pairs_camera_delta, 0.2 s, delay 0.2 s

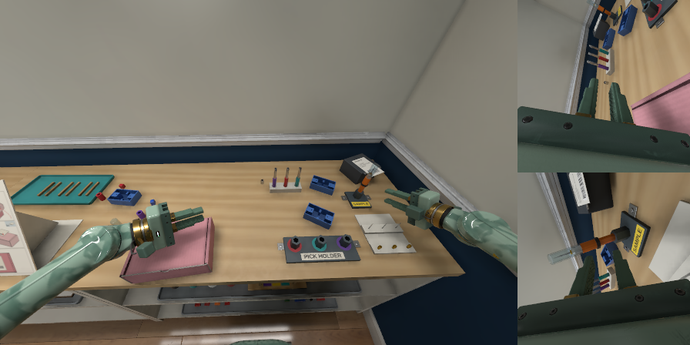R 460 84 606, -35 -26 90, 19 92 34, 28. L -173 122 498, 83 -18 53, -8 89 44, 18. Base. Head -2 43. Camera 592, 0 -73 -68

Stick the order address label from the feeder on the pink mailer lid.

R: position x=-1 y=+0 z=-1 rotation rx=+0.1 ry=+0.1 rz=-0.1 | L: position x=-1 y=+0 z=-1 rotation rx=+0.0 ry=+0.1 rz=-0.1 | base forward=+7 left=-24 turn_left=+0.0 | head pan=+0.2 tilt=+0.0
